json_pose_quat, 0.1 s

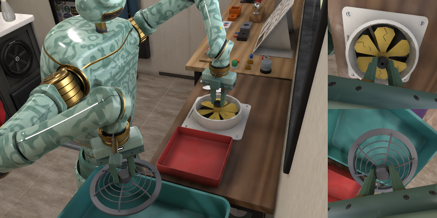R 401 -411 152, 1 0 -100, -72 -70 0, 31. L 514 76 73, 1 0 -100, 99 -11 1, 23. Base. Camera 725 -830 714, -35 73 -58, 92 38 -7
{"right": {"position": [0.401, -0.411, 0.152], "rotation": [0.001, -0.921, 0.389, -0.003], "gripper": 0.031}, "left": {"position": [0.514, 0.076, 0.073], "rotation": [0.002, 0.746, 0.666, 0.002], "gripper": 0.023}, "base": [0.000, 0.000, 0.000]}

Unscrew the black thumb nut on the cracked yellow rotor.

{"right": {"position": [0.401, -0.411, 0.153], "gripper": 0.000}, "left": {"position": [0.514, 0.077, 0.074], "rotation": [0.002, 0.735, 0.678, 0.002], "gripper": 0.038}}
